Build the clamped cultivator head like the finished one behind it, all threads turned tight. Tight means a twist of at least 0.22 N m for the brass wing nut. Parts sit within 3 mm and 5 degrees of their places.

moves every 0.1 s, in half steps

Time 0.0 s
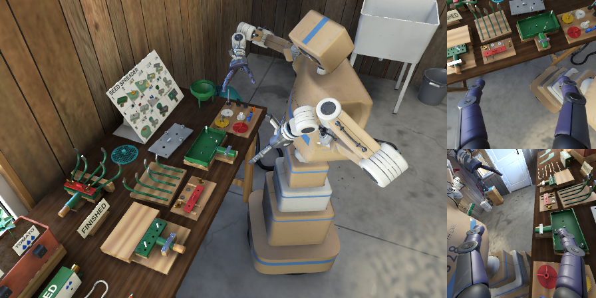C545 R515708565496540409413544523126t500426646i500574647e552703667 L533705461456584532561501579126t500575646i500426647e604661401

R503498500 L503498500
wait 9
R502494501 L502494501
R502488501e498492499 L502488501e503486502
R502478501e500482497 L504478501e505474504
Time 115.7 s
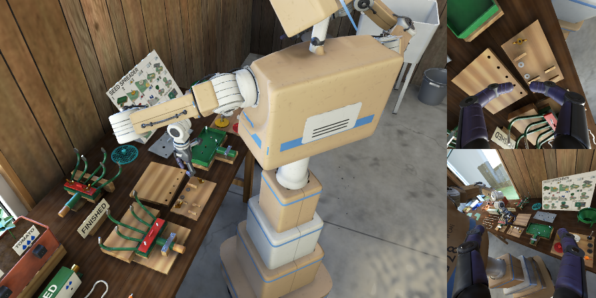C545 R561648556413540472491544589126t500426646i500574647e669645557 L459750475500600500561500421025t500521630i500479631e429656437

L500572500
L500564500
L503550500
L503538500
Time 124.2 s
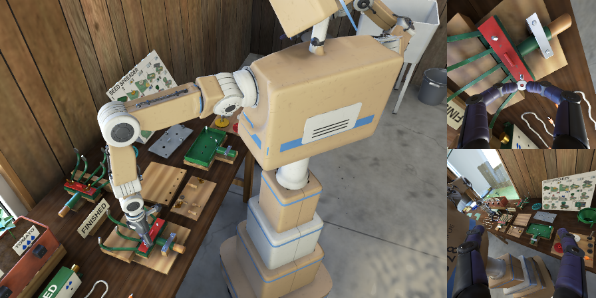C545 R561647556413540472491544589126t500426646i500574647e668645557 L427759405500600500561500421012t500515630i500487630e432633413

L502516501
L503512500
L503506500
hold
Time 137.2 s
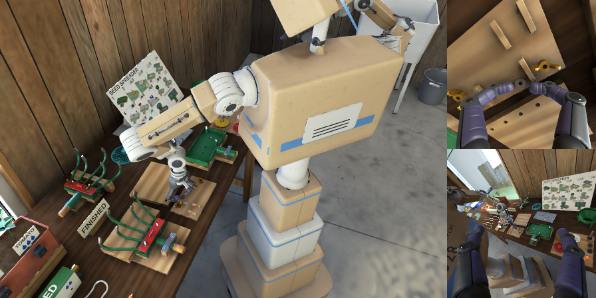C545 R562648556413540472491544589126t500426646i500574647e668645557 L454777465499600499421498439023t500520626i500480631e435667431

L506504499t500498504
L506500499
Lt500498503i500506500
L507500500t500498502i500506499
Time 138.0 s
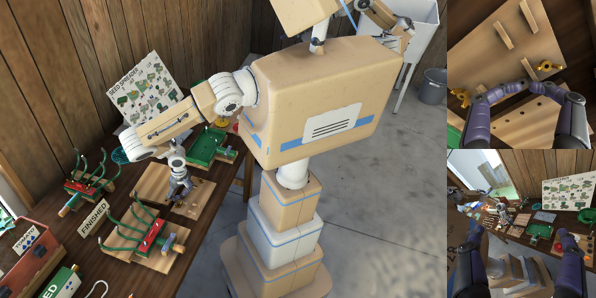C545 R561648556413540472491544589126t500426646i500574647e668645557 L454776465500600500421500439010t500520629i500493631e435667430

Lt500496501i500504498
Lt500494499i500505496
Li500505497
Lt500496499i500505498
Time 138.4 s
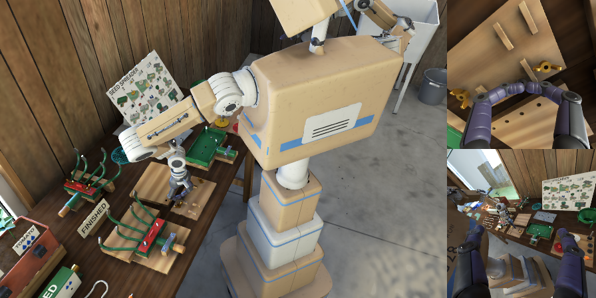C545 R561647556413540472491544589126t500426646i500574647e669645557 L454777465500600500421500439000t500514628i500497627e435667430

hold
Lt500497502i500498503
L500498500t500496502
Lt500495501
L501500498t500495500
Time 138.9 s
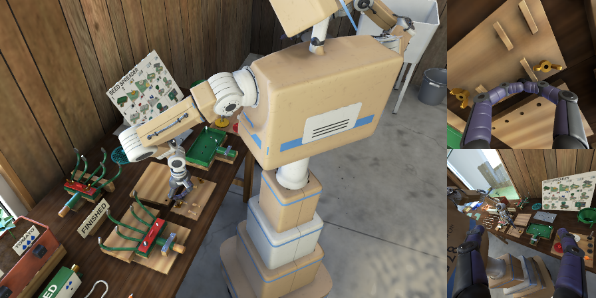C545 R561647556413540472491544589126t500426646i500574647e668645557 L454777465500600500421500439000t500510630i500496630e435667430

Lt500495500
L501500498t500499499i500502499
Lt500498498i500506497
L501500498t500497497i500508496
Lt500498499i500505498
Lt500499499i500503498
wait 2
L501476498t500501500i500501499
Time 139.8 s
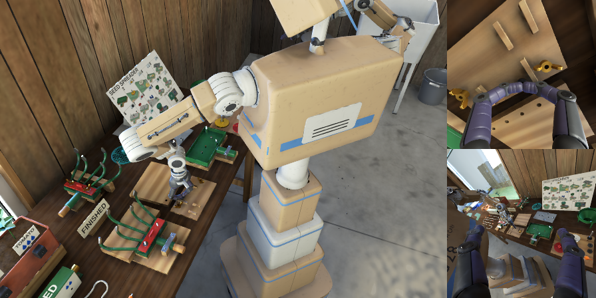C545 R561648556413540472491544589126t500426646i500574647e669645557 L454777465500600500421500439000t500509629i500496630e435667430

L500456497t500506500i500493500
L500450497501502498500t500511501i500485501
L501460498t500512501i500484501
L501476498t500508501
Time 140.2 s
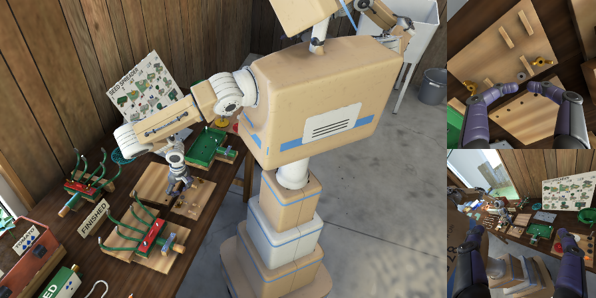C545 R561647556413540472491544589126t500426646i500574647e669645557 L454769465500600500421500439017t500519630i500485631e432661429

Lt500503500
Li500498500
hold
L503500500t500499500
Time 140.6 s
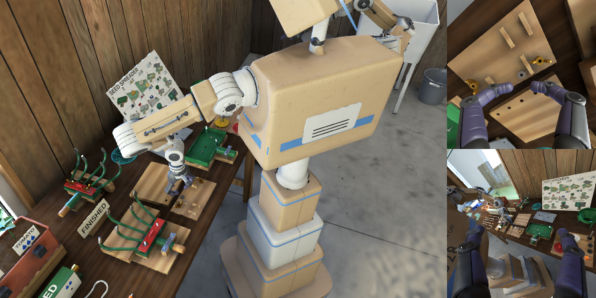C545 R561647556413540472491544589126t500426646i500574647e669645557 L454768465501600500420501439026t500522630i500479631e432661428

L503516500500500503500
L503532500
L501542498
L501540498
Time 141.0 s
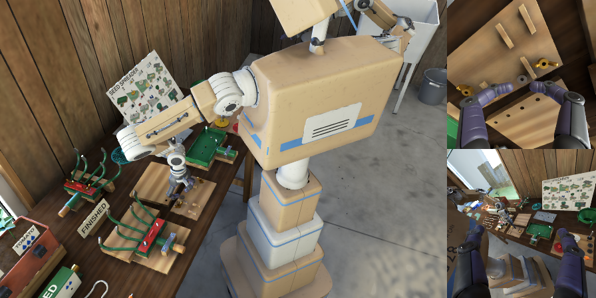C545 R561647556413540472491544589126t500426646i500574647e669645557 L454775465500600500420500439025t500521630i500479631e434665430

L501530498
L501520498
L503514500t500501502
L504512501
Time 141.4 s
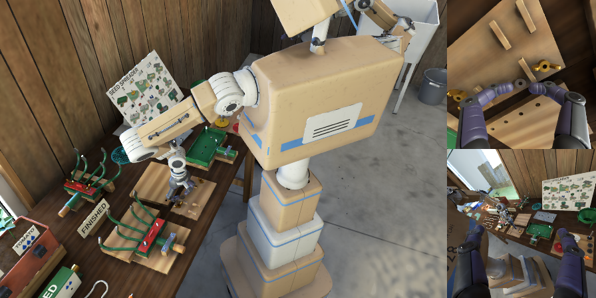C545 R562648556413540472491544589126t500426646i500574647e668645557 L454777465499600499420498439023t500519626i500479631e435667430

Lt500503505
hold
Lt500499506i500505500
L504504501t500499505
L506502502t500499504i500505499
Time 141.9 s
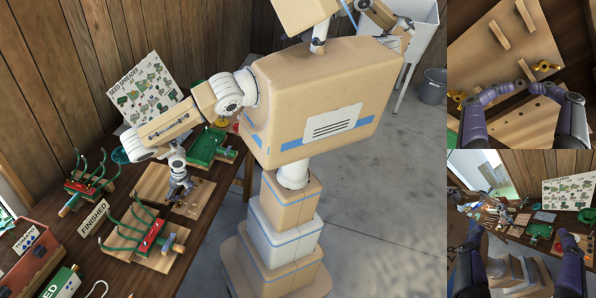C545 R562648556413540472491544589126t500426646i500574647e668645557 L453777465498600499420498439020t500518627i500482631e435667430

L506500502t500499503i500505500
Lt500498503i500505500
L504500501i500505500
Lt500497502i500505500
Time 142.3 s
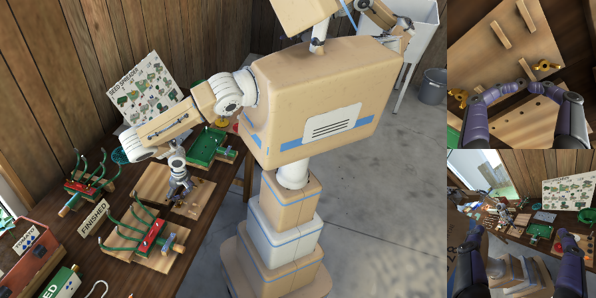C545 R561647556413540472491544589126t500426646i500574647e668645557 L454777465499600500420499439013t500517629i500488631e435667430

L503498500t500497502i500505500
Lt500497501i500505500
Lt500496501i500505500
Lt500496500i500504500
